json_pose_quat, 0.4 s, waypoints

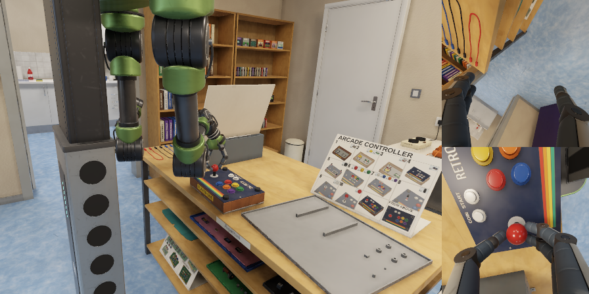R 440 154 904, 0 0 -100, -99 17 0, 28, tips 0 -22 145, 12 24 146, -12 23 147. L 165 596 941, 16 53 -83, -85 -36 -39, 126, tips 0 75 145, 12 -74 147, -12 -74 147. Base. Camera -236 -837 1366, 55 78 -29, 82 -57 4
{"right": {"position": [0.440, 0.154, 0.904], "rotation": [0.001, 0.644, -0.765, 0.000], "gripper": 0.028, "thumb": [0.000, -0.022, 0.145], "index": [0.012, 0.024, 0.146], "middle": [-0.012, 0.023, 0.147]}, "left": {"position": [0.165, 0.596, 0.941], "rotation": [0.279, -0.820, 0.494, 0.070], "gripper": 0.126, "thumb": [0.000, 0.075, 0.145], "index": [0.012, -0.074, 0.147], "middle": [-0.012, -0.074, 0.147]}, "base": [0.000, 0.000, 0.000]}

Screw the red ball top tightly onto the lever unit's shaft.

{"right": {"rotation": [0.001, 0.532, -0.847, 0.001], "gripper": 0.011, "thumb": [0.000, -0.007, 0.140], "index": [0.012, 0.009, 0.142], "middle": [-0.012, 0.009, 0.142]}, "left": {"position": [0.166, 0.595, 0.941], "rotation": [0.280, -0.820, 0.494, 0.070]}}
